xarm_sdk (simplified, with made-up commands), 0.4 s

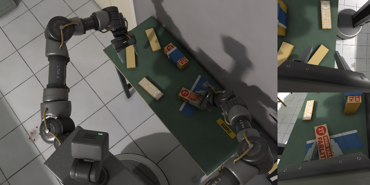R 593 -23 49, -10 66 -74, 99 15 0, 44. L 553 355 91, -15 -39 -91, -94 35 0, 72. Base. Camera 123 -219 1400, 22 29 -93, 65 -76 -9
right.set_servo_cartesian([592.8, -23.0, 49.4, -179.7, -41.9, 98.3])
right.set_gripper_position(343)
left.set_servo_cartesian([553.3, 355.4, 90.8, -180.0, -24.8, -110.5])
left.set_gripper_position(559)
base.move(0.0, 0.0, 0.0)

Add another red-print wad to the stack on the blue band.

right.set_servo_cartesian([592.7, -23.7, 39.4, -179.6, -41.9, 98.3])
right.set_gripper_position(297)
left.set_servo_cartesian([553.2, 355.5, 90.8, -180.0, -24.8, -110.5])
base.move(0.1, 0.0, 0.0)
